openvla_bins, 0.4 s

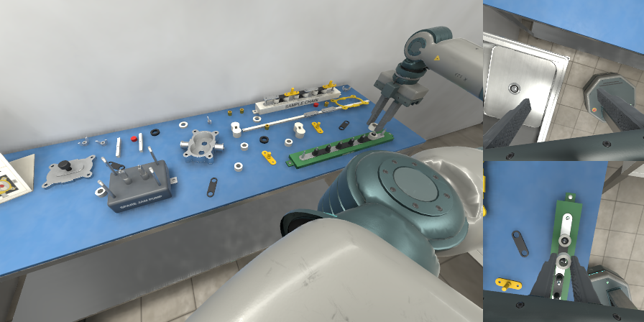R 476 -129 691, 2 65 76, 33 72 -61, 27. L -619 239 91, 0 65 76, 72 -53 45, 128. Base. Head -44 49. Camera 532, 0 -65 -76

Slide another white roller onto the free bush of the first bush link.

122 134 133 128 128 128 1 128 128 128 128 128 128 255 128 128 128 128 128
